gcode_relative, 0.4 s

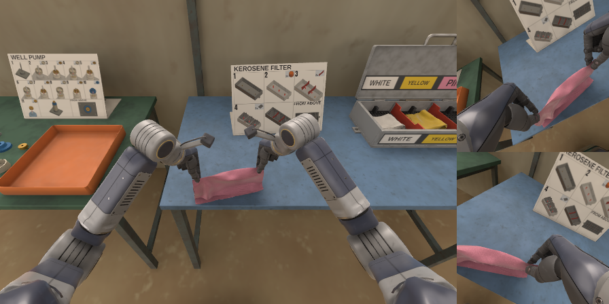R 550 -103 104, -17 21 -96, 98 1 -18, 0, tips 15 38 125, 17 52 126, 6 45 63, -10 43 56, -22 42 51. L 500 94 122, -17 -21 -96, -98 0 18, 0, tips 14 -38 125, 16 -52 126, 6 -45 63, -10 -43 56, -22 -42 51. Base. Head 0 45. Camera 115 0 615, 70 0 -71, 0 -100 0

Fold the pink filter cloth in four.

T2 G91 G1 X-0.3 Y0.0 Z0.3
